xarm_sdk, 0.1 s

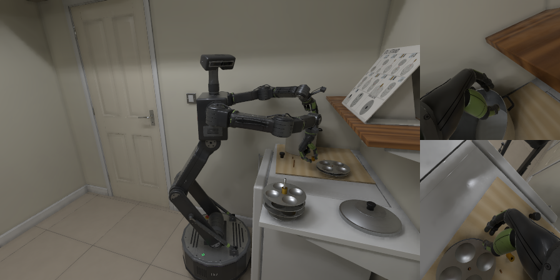R 569 -146 934, 52 -13 -84, -82 19 -54, 17, tips 15 31 124, 24 63 126, 7 62 125, -10 41 66, -22 39 59. L 660 112 1125, 37 2 -93, -37 -91 -18, 39, tips 15 -20 125, 24 -74 126, 6 -74 126, -10 -40 66, -21 -39 60. Base. Camera 99 -1252 1450, -8 94 -34, 100 7 -4
right.set_servo_cartesian([569.3, -145.9, 934.0, -147.2, -0.6, -103.5])
right.set_gripper_position(148)
right.move_thumb(14.9, 30.8, 124.2)
right.move_index(23.9, 62.7, 125.8)
right.move_middle(6.7, 62.2, 125.3)
right.move_ring(-9.7, 40.7, 65.5)
right.move_little(-21.7, 39.3, 59.1)
left.set_servo_cartesian([659.5, 111.9, 1124.6, -169.3, -19.4, -25.9])
left.set_gripper_position(344)
left.move_thumb(15.3, -19.9, 124.5)
left.move_index(23.8, -73.8, 125.8)
left.move_middle(6.4, -73.8, 125.5)
left.move_ring(-9.6, -40.1, 66.2)
left.move_little(-21.2, -39.0, 59.7)
base.move(0.0, 0.0, 0.0)

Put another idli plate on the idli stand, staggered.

right.set_servo_cartesian([569.8, -149.0, 933.4, -147.2, -0.5, -103.5])
right.set_gripper_position(149)
right.move_thumb(14.7, 30.8, 124.2)
right.move_index(23.9, 62.9, 125.8)
right.move_middle(6.2, 62.0, 125.1)
right.move_ring(-9.7, 40.7, 65.1)
right.move_little(-21.6, 39.3, 59.2)
left.set_servo_cartesian([660.0, 108.0, 1124.9, -169.2, -19.3, -26.0])
left.set_gripper_position(347)
left.move_thumb(15.3, -20.0, 124.5)
left.move_index(23.6, -74.4, 125.9)
left.move_ring(-9.6, -40.1, 66.3)
left.move_little(-21.3, -39.2, 59.0)
base.move(7.0, -12.1, 2.6)
